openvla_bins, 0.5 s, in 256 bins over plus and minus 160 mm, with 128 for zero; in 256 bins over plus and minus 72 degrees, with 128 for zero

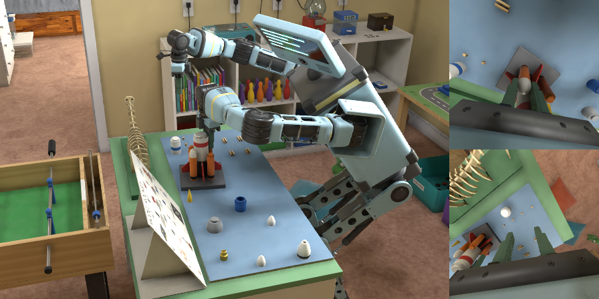R -183 -252 2168, 0 88 48, 10 -48 87, 42. L -61 -23 2012, 0 88 48, 45 43 -78, 25. Base. Camera 1096, 0 -88 -48

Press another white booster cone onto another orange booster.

128 128 128 128 128 128 98 128 126 126 128 128 128 0 128 128 128
